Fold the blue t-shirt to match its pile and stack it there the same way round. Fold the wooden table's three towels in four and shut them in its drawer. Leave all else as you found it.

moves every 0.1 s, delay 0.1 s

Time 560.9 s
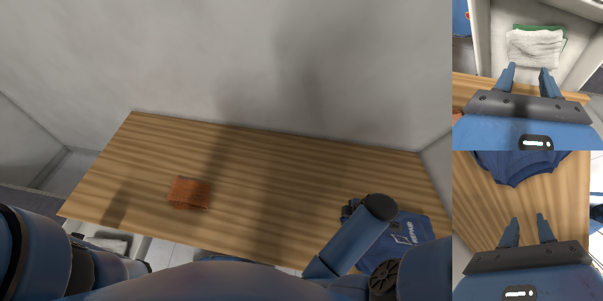C554 R613687298516598512466517407038e550658239 L356717276497600500401497514050e434657251 E503554

hold
L505497508
L510494518
L515491528500500501500
L520490534501500501500
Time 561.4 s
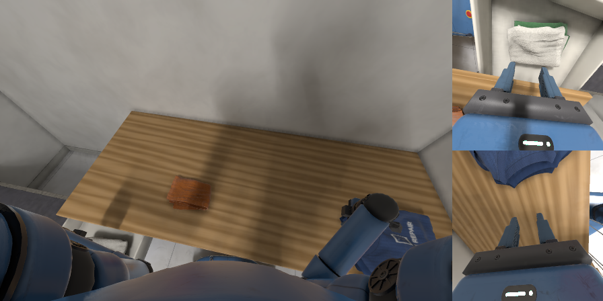C554 R613687298516598512466517407038e550658240 L358715280497600500401497514050e435658251 E503554

L524490537
L527492538501501501500
L530495538
L532497536
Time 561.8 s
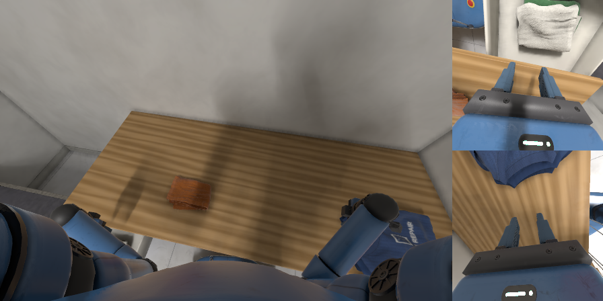C554 R613687298516598512466517407038e550658239 L368711295495600501401495515050e438658251 E503554

L535498535501500501500
L538498535
L540499533
L542499532500500501500
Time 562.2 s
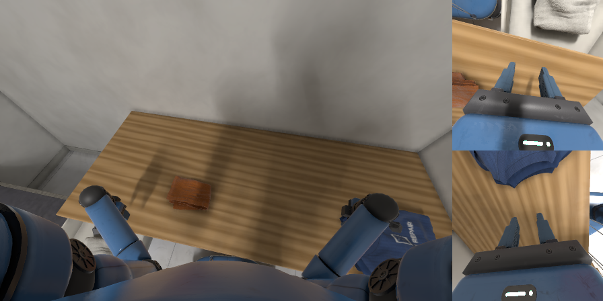C554 R613687298516598512466517407038e550658239 L384710311493600501401493515050e441658251 E503554

L543499529
L544499527501501501500
L544500524
L545500522
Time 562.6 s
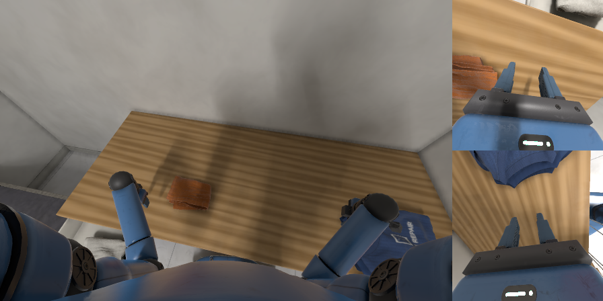C554 R613687298516598512466517407038e550658239 L403710324491600501402491515050e442658251 E503554

L545500518501500500500
L544500515501500501500
L545501513
L546502512500501501500
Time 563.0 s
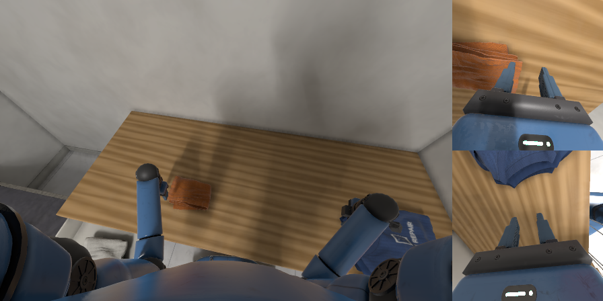C554 R613687298516598512466517407038e550658239 L423710332489599502402489515050e443658252 E503554

L548503511
L549504509500500500500
L550505506500500500500
L550505505500500501500
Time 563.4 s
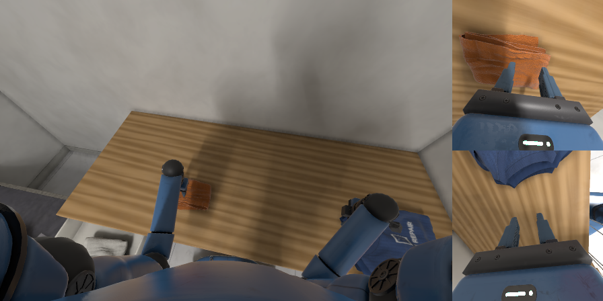C554 R613687298516598512466517407038e550658239 L444711336487599502402487516050e445658256 E503554

L548505503
L544505501500501500500
L535505500500501500500
L526503499
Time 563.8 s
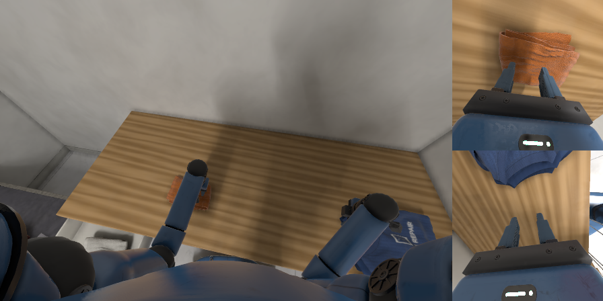C554 R613687298516598512466517407038e550658239 L464713338485599502403485517050e448657260 E503554

L514501499
hold
L500500500
hold
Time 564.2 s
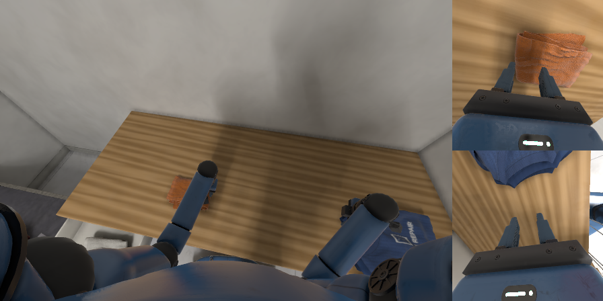C554 R613687298516598512466517407038e550658239 L472714337485599502403485517050e450657262 E503554

L500501500
L502508502500499500500
L504516503
L505520503
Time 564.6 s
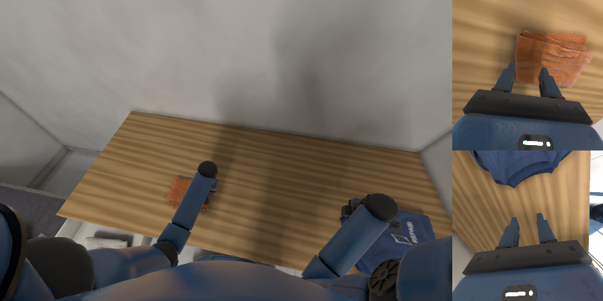C554 R613687298516598512466517407038e550658239 L472716338485599502402485516050e450657263 E503554

L505521503
L503521502
L501519501
L500515500
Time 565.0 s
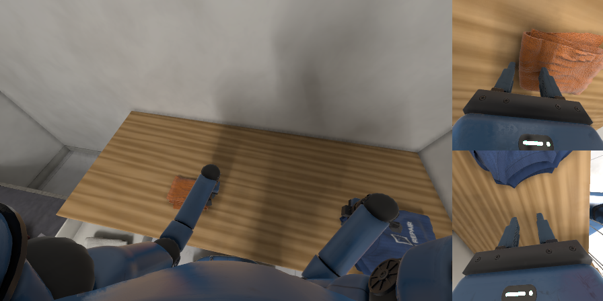C554 R613687298516598512466517407038e550658239 L474725339485599502402485516050e451656265 E503554

L500511500501500500495
L499507500501500501500
L498504500500500502488
L497503500500500502500
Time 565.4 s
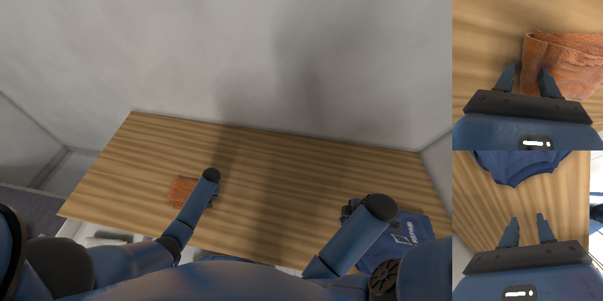C554 R613687298516598512466517407038e550658240 L474730339484599503403484516046e452656266 E503554

L497503500500500501494
L497503500500500501500
L497503500500500502493
L496502500
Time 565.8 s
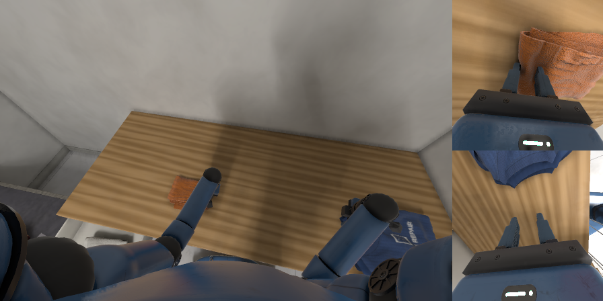C554 R613687298516598512466517407038e550658240 L473730340481598503403481515033e452656266 E503554

L497502499500500501492
L496503500500500502500
L497503499500500502492
L496502499500500502500
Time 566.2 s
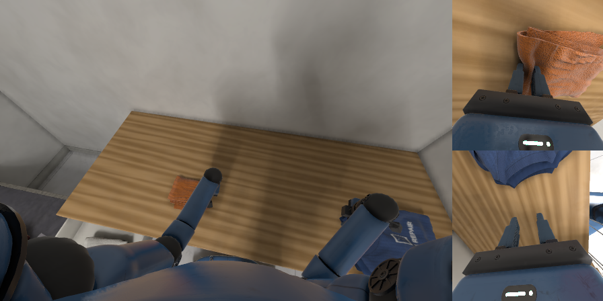C554 R613687298516598512466517407038e550658240 L472730340478597504404478515020e452656266 E503554

L496503499499500502492
L496503499499500502500
L496503499500500502494
L495503499500500502494
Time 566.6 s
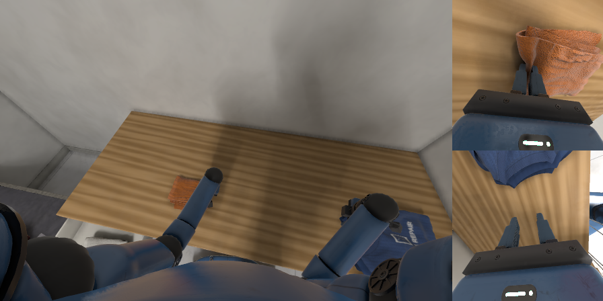C554 R613687298516598512466517407038e550658240 L471729340475597504404475515011e453656267 E503554

L495504499500500502495
L496504499500500501495
L497504499500500501495
hold
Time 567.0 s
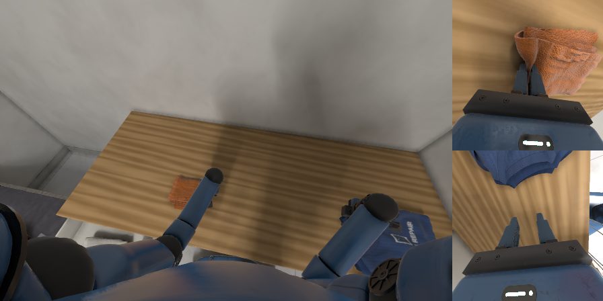C554 R613687298516598512466517407038e550658240 L470729340473596505405473515010e453656267 E503554

L498504499
L498503499
L497500499499500500500
L497496499499500499500
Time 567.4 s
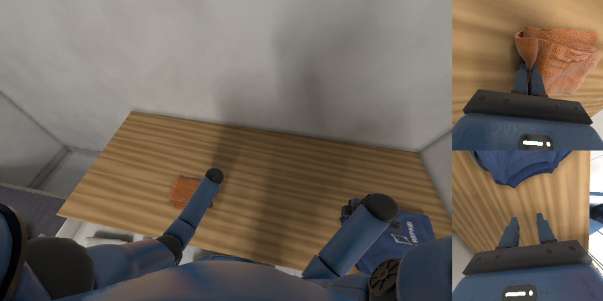C554 R613687298516598512466517407038e550658240 L470729340473596504405472515010e453656267 E503554

L496490500499500498500
L496484500500500498500
L497481500500500498500
L498480501499500498500
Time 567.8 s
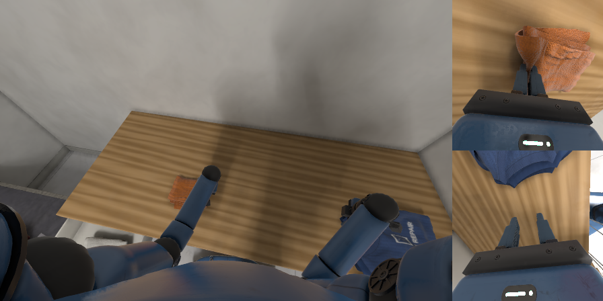C554 R613687298516598512466517407038e550658239 L468724340476597504404475515009e452656265 E503554

L498480501499500498500
L498481501500500498500
L498486501500500498500
L498490501
